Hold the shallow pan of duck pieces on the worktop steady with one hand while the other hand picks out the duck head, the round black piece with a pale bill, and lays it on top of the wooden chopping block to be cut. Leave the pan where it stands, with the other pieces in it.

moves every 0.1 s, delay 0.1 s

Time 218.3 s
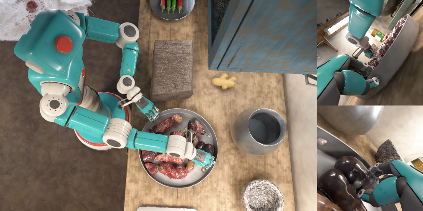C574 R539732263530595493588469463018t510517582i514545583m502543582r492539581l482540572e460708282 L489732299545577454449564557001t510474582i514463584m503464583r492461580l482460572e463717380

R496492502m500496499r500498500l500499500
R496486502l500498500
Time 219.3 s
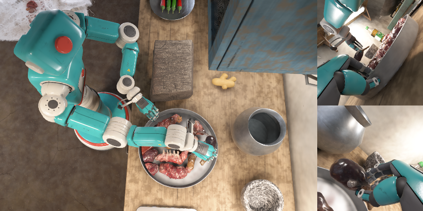C574 R538710268530595493588469463018t510515582i515544583m502541582r491536580l482537572e461702282 L489732299545577454449564557001t510474582i511463584m503464583r491461580l481460573e463717380

Rt500505499
R497499502l500499500 Lt502488495i502513495l500503499
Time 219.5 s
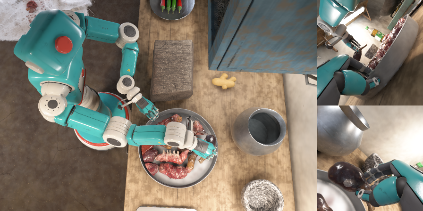C574 R537708269530595493588469463017t510515582i514543583m502541582r491535580l482537572e461702282 L489732299545577455449564557001t510474582i511463584m503464583r491461580l481460573e463717380

Rt500499500i500504500m500504500r500508500l500508500
hold
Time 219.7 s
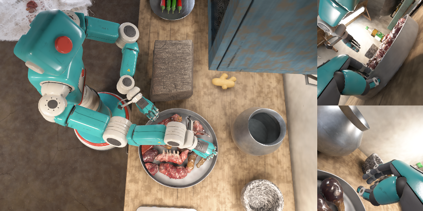C574 R537708269530595493588469463011t510519581i514540583m502540582r491535580l482537572e461702282 L489732299545577455449564557000t509474582i511463584m503464583r491461580l481460573e463717380

hold
Rr500504500l500503500
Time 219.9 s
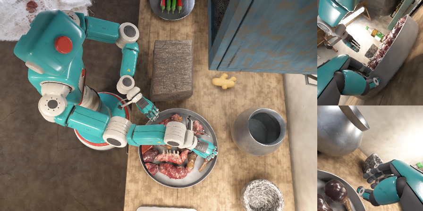C574 R537708269530595493588469463015t510518582i514543583m502543582r491541580l482542572e461702282 L489732299545577455449564557000t509474582i511464583m503465583r491461580l481460572e463717380

hold
R497500502
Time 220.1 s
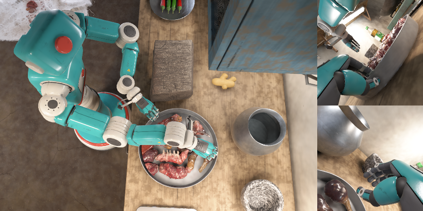C574 R537708269530595493588469463017t510517582i514544583m502544582r491544580l482545572e461702282 L489732299545577455449564557000t509474582i511464583m503465583r491461580l481460572e463717380

hold
Li502511496r501500500l499503499
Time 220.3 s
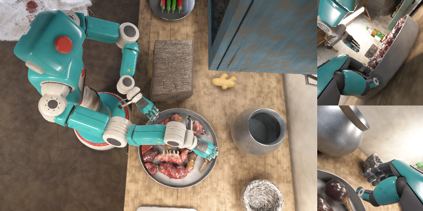C574 R537708269530595493588469463017t510517582i514544583m502544582r491545580l482545572e461702282 L489732299545577455449564557000t509474582i511464583m503465583r491461580l481460572e463717380

R497499501
hold
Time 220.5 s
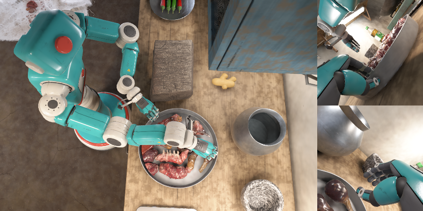C574 R537708269530595493588469463017t510517582i514544583m502544582r491545580l482545572e461702282 L489732299545577455449564557000t510474581i514464584m503465583r492461580l481460572e463717380

R497501501t500489500i500511500m500511500r500511500l500510500 L498500502i499508497
R498503500502501499500
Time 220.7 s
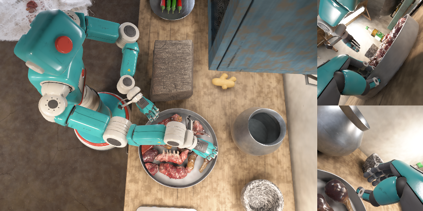C574 R537708269530595493588470463018t510517582i514545583m502545582r491545580l482546573e461702282 L489732299545577454449564557000t510474582i516464584m503465583r492461580l482460572e463717380

R499507498504503498500l501508499
R500512497506504496500l500504499
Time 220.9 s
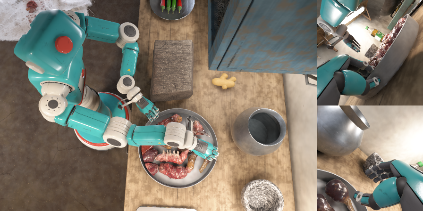C574 R537709268531595494587470461035t510508582i514554583m502554582r491554580l481554573e461703282 L489732299545577454449564557000t510474581i516464584m503464583r492461580l482460572e463717380

R501516497508505495500
R501518496509506495500
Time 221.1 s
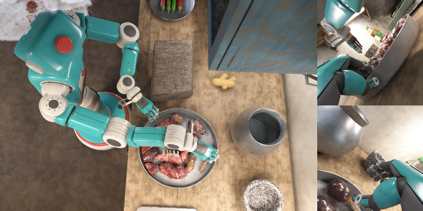C574 R538713267534594498585469457039t510507582i514555583m502555582r491555580l482556572e461704282 L489732299545577454449564557000t510474581i516464584m503464583r492461580l482460572e463717380

R501518496509507495500l500501500
R501516496508506495500
